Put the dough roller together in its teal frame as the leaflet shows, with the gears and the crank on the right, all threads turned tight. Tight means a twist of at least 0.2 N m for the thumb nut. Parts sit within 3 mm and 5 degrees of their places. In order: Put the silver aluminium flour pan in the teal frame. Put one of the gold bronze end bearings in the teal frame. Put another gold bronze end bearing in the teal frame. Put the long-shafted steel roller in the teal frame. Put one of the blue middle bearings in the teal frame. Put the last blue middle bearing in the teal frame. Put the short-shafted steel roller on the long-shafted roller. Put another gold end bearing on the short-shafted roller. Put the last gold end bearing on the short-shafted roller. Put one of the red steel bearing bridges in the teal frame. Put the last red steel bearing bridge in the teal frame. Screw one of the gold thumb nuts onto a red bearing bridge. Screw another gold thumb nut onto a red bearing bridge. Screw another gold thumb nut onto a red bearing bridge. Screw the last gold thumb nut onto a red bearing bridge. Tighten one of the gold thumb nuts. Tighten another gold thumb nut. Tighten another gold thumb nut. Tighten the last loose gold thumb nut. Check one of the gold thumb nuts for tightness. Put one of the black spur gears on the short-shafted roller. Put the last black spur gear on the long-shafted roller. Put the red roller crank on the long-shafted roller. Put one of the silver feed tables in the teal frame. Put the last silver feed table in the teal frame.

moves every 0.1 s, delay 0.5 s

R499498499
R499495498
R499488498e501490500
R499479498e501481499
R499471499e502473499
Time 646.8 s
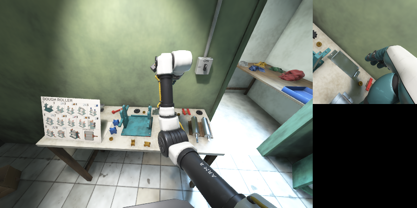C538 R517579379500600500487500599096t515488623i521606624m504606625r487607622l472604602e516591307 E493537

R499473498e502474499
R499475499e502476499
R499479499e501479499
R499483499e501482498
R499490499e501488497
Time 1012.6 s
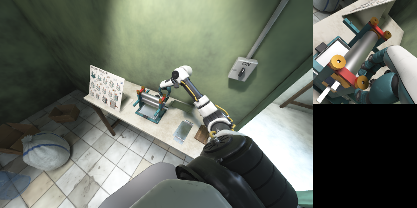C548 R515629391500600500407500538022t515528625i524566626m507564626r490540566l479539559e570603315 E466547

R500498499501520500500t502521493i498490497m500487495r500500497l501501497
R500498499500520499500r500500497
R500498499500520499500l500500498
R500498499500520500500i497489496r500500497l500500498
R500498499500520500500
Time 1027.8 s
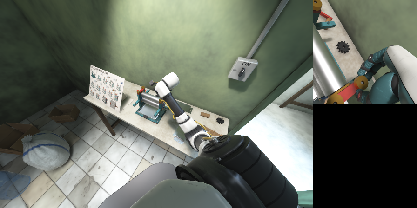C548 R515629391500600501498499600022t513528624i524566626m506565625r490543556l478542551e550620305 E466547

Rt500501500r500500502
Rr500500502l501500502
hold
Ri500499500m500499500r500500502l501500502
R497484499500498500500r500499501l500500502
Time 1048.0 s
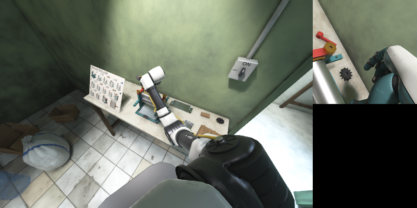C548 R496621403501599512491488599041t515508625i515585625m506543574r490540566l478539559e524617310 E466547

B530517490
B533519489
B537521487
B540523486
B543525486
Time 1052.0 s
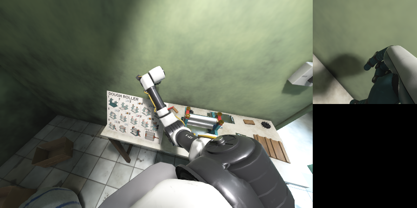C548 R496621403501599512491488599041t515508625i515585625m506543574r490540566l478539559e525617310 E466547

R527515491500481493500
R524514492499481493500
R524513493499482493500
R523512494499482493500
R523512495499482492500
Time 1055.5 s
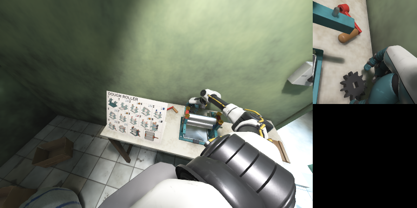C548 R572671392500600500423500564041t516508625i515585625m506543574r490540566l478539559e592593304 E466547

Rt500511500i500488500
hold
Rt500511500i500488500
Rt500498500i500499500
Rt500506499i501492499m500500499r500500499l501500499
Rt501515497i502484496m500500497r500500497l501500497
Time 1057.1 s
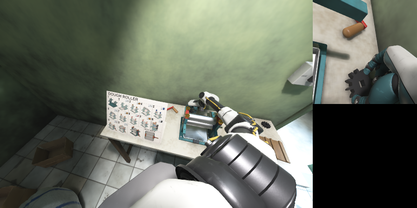C548 R572676392500600500423500564026t515517624i515572625m506543569r490540561l479540555e588597304 E466547

Rm500501498r499501499l500501499
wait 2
R499487499m500501499r500502499l500501499
R498477499
R494471499502498498500
R488471498503496496500
R479466498505498493500
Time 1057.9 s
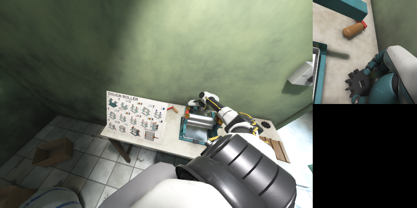C548 R572676392500600500423500564026t515517624i515572625m507544563r490541557l478541551e588597304 E466547

R472463498506502491500
R470467498505509494500
R472472499504514497500
R476476499502517500500
R478478500501519502500
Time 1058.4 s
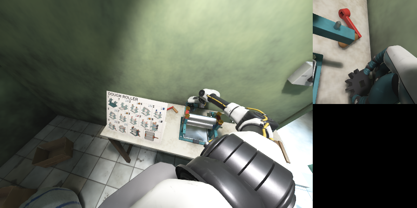C548 R569665392504600503421501561027t515517624i515572625m506545563r490543556l478542551e595589303 E466547

R480479501500520504500
R481480501499519505500
R480478501498519504500
R479478501498519504500
R476476502499519505500
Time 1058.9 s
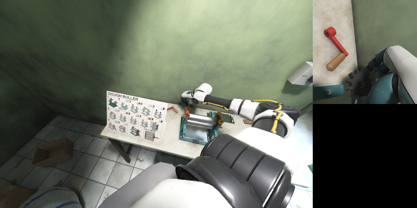C548 R556650392513599508435502576027t515517624i515572625m506545563r490543556l478542551e602575303 E466547

R474475504499518505500
R468474506499517505500
R462476507499515504500
R470483505500510502500
R485492502
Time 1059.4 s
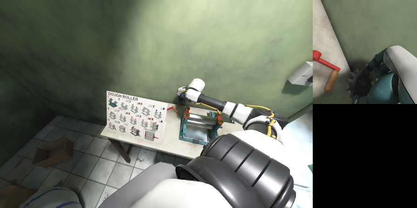C548 R546640393507600502464500593027t515517624i515572625m506545563r490543556l478542551e598584302 E466547

R497498500500501499500t500522496
hold
hold
B499499499
B496496496
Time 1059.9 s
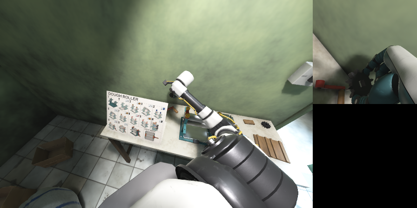C548 R531629395500600500488500599027t515517624i515572625m506545563r490543556l478542551e577607306 E466547

B492491492
B487485487
B482480483
B478476479
B476474477
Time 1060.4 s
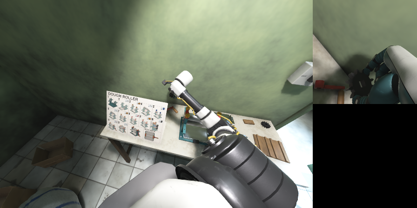C548 R531630395500600500489500599027t514517624i515572625m506545563r490543556l478542551e574608307 E466547

B474471475
B473471474
B472471473
R499497498 B474472475
B476473477
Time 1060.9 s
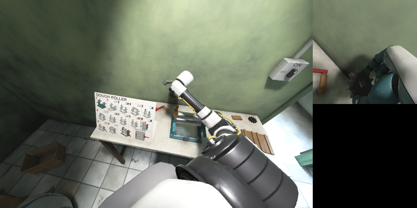C548 R532630395500600500489500599027t514517624i515572625m506545563r490543556l478542551e573608307 E466547

B478476479
B482481483
Rt503522496 B487486487
B492491492
hold
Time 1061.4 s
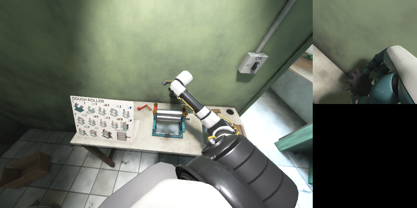C548 R531629395500600500489500599027t514517624i515572625m506545563r490543556l478542551e571608307 E466547

B498496497
B496492494
B492486489
B488480485
B485475481
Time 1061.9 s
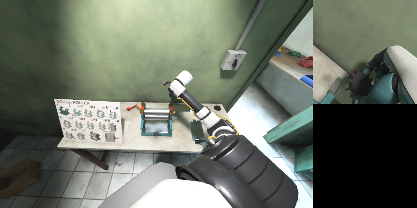C548 R530629395500600500489500599027t515517625i515572625m506545563r490543556l478542551e572608307 E466547

B483471478
B481469476
B480467474
Rt501522495 B480467474
B481467474
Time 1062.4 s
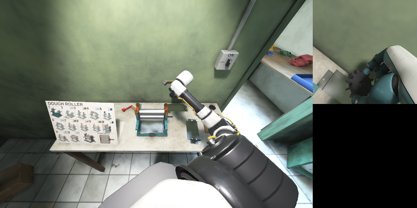C548 R532630396501600500489500599027t515517625i515572625m506545563r490543556l478542551e575608307 E466547

B482469476
B483471478
B485475481
B488479484
B491485488
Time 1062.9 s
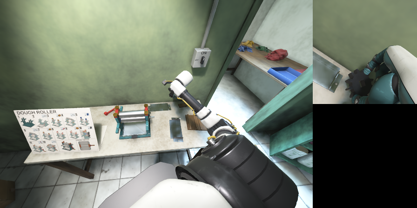C548 R531630395500600500489500599027t515517624i515572625m506545563r490543556l478542551e572608307 E466547

B494491493
hold
hold
hold
hold
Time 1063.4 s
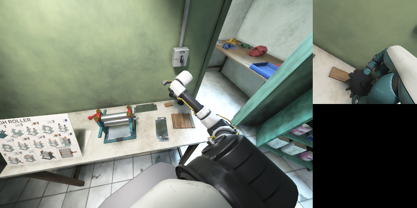C548 R530629395500600500489500599027t515517624i515572625m506545563r490543556l478542551e572608307 E466547

hold
hold
hold
hold
hold
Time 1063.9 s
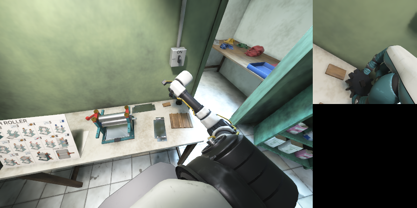C548 R531629395500600500489500599027t515517624i515572625m506545563r490543556l478542551e575608306 E466547

hold
R498498498500500501500
R491496493497502507500
R483493487494504513500
R478495484492505516500
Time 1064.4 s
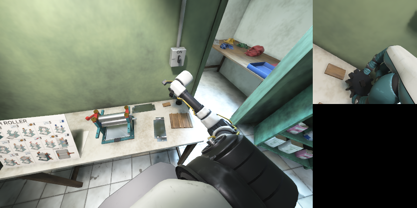C548 R531629395500600500489500599027t515517624i515572625m506545563r490543556l478542551e574608306 E466547

R478498484492504517500
R480501485492504517500
R481502486492505517500
R482503486492505517500
R482503487492505517500
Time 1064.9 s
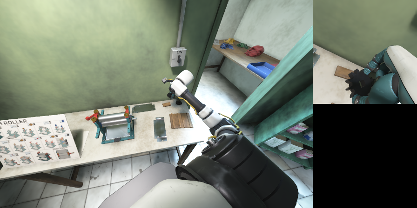C548 R526628392488599495492504600027t515517624i515573625m506545563r490543556l478542551e577607306 E466547

R483503487493505518500
R483503487493505518500
R483504487492504517500
R483504487492504517500
R483505488493505517500
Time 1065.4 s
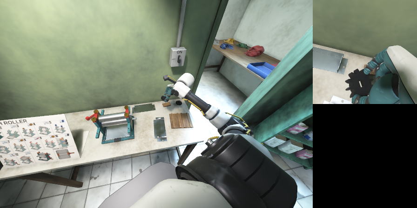C548 R515629384459590483497517598027t515517624i515573625m506545563r490543556l478542551e583602305 E466547

R483505488493505517500
R483506487492504517500
R482506487492504517500
R482507486492505517500
R481506486493505517500
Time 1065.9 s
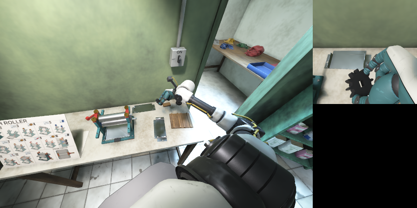C548 R506631378432570477498530595026t515517624i515573625m506545563r490543556l478542551e590599302 E466547

R481507486493505516500
R480508485492504517500
R479509485492504517500
R478510484492505517500
R478513484492505516500
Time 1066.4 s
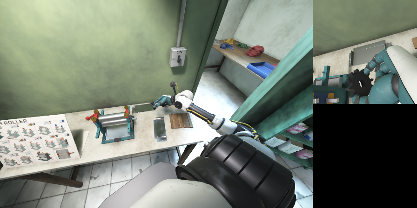C548 R496634371413542475495542591026t515517624i515573625m506545563r490543556l478542551e590603296 E466547

R480515485493504515500
R487510491496502509500
R494503496499501503500
hold
hold
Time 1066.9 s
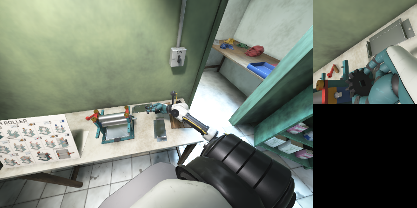C548 R486638364403511479488552585026t515517624i515573625m506545563r490543556l478542551e583614287 E466547

hold
Rt500521495
R499499500
hold
R499500500
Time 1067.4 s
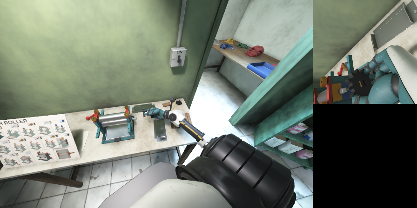C548 R482641361402499482485555582026t515517624i515573625m506545563r490543556l478542551e578621281 E466547

hold
hold
Rt503521496
hold
R489498498497500500500
R470497494492501500500
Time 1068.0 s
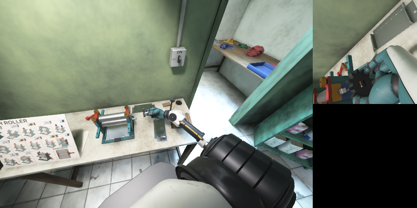C548 R482642361402499482485555582027t513517624i515572625m506545563r490543556l478542551e578621281 E466547

R459497492491501499500
R461497492493501499500
R473499495496501499500
R487499497
hold
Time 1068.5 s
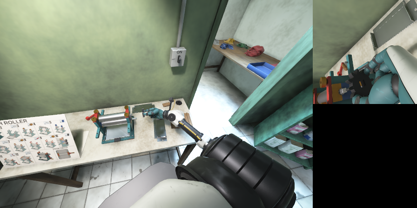C548 R479642361402499482485557581027t514517624i515572625m506545563r490543556l478542551e576622280 E466547

hold
hold
hold
R497500499501500500500
R496500499502499499500
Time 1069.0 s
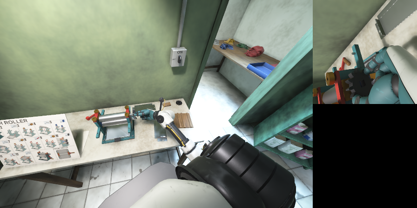C548 R466641358401498484487564575027t514517624i515572625m506545563r490543556l478542551e558631275 E466547

R495500499
R494499499501500500500
R494499498
R494498498
R494498498
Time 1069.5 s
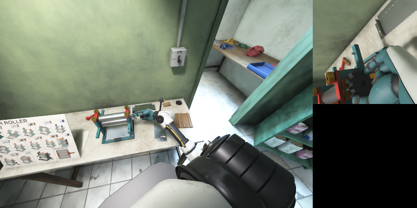C548 R465641358401498484486564576027t514517624i515572625m506545563r490543556l478542551e557631275 E466547

R493499499
R493499499
R494499499
R494499498
R494499498
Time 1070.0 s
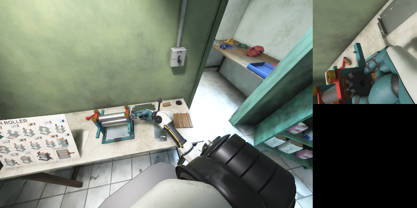C548 R463641357401499483486563577027t514517624i515572625m506545563r490543556l478542551e554632274 E466547

hold
hold
hold
Rt501511499i501489498
Rt499500500i500499500
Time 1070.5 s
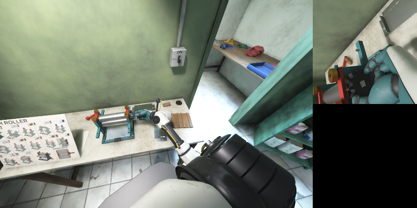C548 R460641357401499483486563577027t514517624i515572625m506545563r490543556l478542551e550633274 E466547

Rt500498500i500502500
Rt500496500i500504500
Rt500491500i500512500m500499503r500499502l500499501
Rt500490500i500513500m500499507r500497503l501497503
Rt501495500m500498507r500498506l500498504
Rt501500500i500502500m500499507r500499504l501498506
R503499501m500500505
R509499502r500500502l501500504
R514498502t500501500r500500502l500500502
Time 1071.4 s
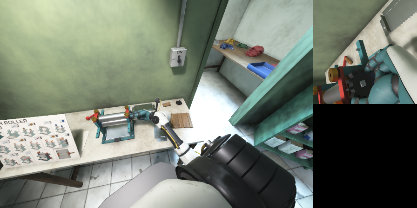C548 R460642357401499483486563577034t514512624i515578625m506545563r490543556l478542551e549633273 E466547

R516496502m500500501r500500502l500500502
R519494502r500500502
R523492503r500500502
R520493503r500500502
R511495501
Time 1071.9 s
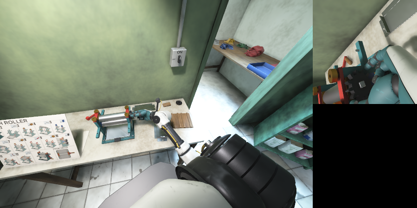C548 R461642357401499483486563577042t515508624i515586625m506543573r490541562l479539558e552633274 E466547

R502498500
hold
hold
R516497511503498493500
R533496523506497486500
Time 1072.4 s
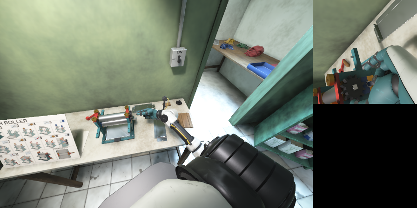C548 R472639359401499484487563577041t515508624i515586625m506543574r490540565l478539560e565628278 E466547

R541497528507496483500
R538501526507495483500
R535503524507495483500
R532503522508496483500
R531503521508496483500
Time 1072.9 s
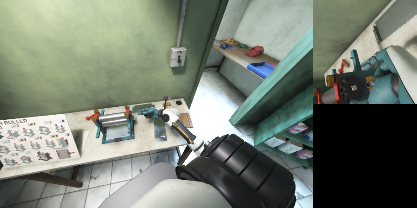C547 R475639361402502483488562578041t515508624i515586625m506543574r490540566l478539560e569626280 E466547

R530503521507496483500
R530504521507495482500
R528504520507495482500
R527504519507496483500
R527504519508496483500
